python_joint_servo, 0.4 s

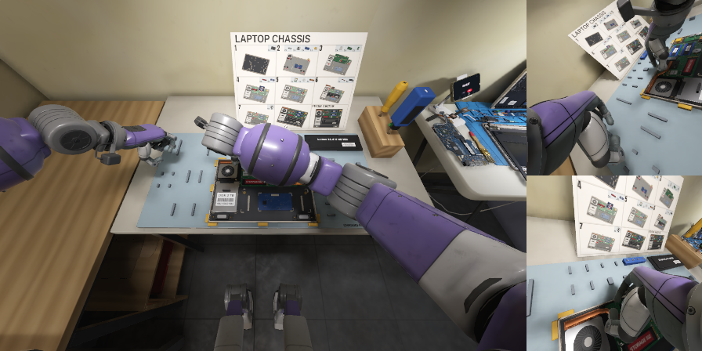R joints 74 4 -69 90 16 -107 114, 491 65 41, 0 24 -97, 70 -69 -18, 6, tips 18 32 107, 18 62 108, 7 44 74, -10 40 66. L joints 94 78 -88 112 71 -35 10, 473 290 83, 0 0 -100, -87 50 0, 11, tips 18 -28 106, 17 -66 108, 6 -44 74, -10 -40 66. Torso joints 408. Base. Head 0 60. Camera 161 0 511, 50 0 -87, 0 -100 0
right.servo_j([1.296, 0.065, -1.201, 1.578, 0.278, -1.860, 1.992])
right.gripper.move(0.006)
right.move_thumb(0.018, 0.032, 0.107)
right.move_index(0.018, 0.062, 0.108)
right.move_middle(0.007, 0.044, 0.074)
right.move_ring(-0.010, 0.040, 0.066)
left.servo_j([1.635, 1.369, -1.532, 1.961, 1.238, -0.614, 0.169])
left.gripper.move(0.011)
left.move_thumb(0.018, -0.028, 0.106)
left.move_index(0.017, -0.066, 0.108)
left.move_middle(0.006, -0.044, 0.074)
left.move_ring(-0.010, -0.040, 0.066)
torso.move(0.408)
base.move(0.000, 0.000, 0.000)
head.move(-0.001, 1.048)

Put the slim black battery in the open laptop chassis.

right.servo_j([1.297, 0.065, -1.199, 1.581, 0.280, -1.865, 1.990])
right.gripper.move(0.013)
right.move_thumb(0.018, 0.025, 0.115)
right.move_index(0.017, 0.072, 0.119)
right.move_middle(0.006, 0.045, 0.084)
right.move_ring(-0.010, 0.041, 0.066)
left.gripper.move(0.012)
left.move_thumb(0.017, -0.028, 0.106)
left.move_index(0.018, -0.066, 0.108)
head.move(-0.002, 1.047)
